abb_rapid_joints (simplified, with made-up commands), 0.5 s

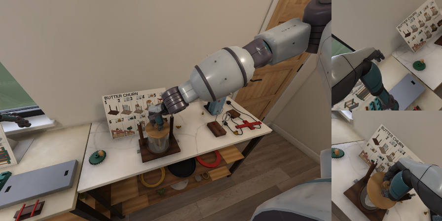R joints -48 137 42 129 46 -47 90, 580 -119 202, 0 0 -100, 96 26 0, 26, tips 21 35 153, 34 80 154, 8 83 154. L joints 77 90 -61 121 82 -58 18, 558 446 315, 0 0 -100, -97 26 0, 119, tips 21 28 143, 30 -144 145, 6 -144 146. Torso joints 548. Base. Head -18 40. Camera 137 -26 678, 73 -24 -64, -31 -95 0
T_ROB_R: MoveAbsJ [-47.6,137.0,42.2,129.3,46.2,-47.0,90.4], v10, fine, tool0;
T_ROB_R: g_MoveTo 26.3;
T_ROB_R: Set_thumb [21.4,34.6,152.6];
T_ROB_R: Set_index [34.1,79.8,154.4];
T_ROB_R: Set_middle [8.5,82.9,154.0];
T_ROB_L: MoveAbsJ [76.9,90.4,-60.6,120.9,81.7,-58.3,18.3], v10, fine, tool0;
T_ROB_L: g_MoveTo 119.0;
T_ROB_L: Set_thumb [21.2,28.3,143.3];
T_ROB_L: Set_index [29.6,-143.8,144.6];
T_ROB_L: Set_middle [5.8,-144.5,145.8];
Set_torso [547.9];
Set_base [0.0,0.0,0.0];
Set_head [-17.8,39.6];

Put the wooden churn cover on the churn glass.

T_ROB_R: MoveAbsJ [-48.3,137.0,42.2,129.2,45.2,-47.0,90.9], v20, fine, tool0;
T_ROB_R: g_MoveTo 11.2;
T_ROB_R: Set_thumb [23.4,56.1,146.6];
T_ROB_R: Set_index [31.7,68.9,151.2];
T_ROB_R: Set_middle [8.2,72.2,150.1];
T_ROB_L: MoveAbsJ [76.9,90.3,-60.6,120.8,81.7,-58.3,18.3], v10, fine, tool0;
T_ROB_L: Set_thumb [21.3,28.0,143.5];
T_ROB_L: Set_index [29.5,-144.3,144.1];
T_ROB_L: Set_middle [5.9,-144.0,146.3];
Set_base [0.0,-0.2,0.0];
Set_head [-17.7,39.6];
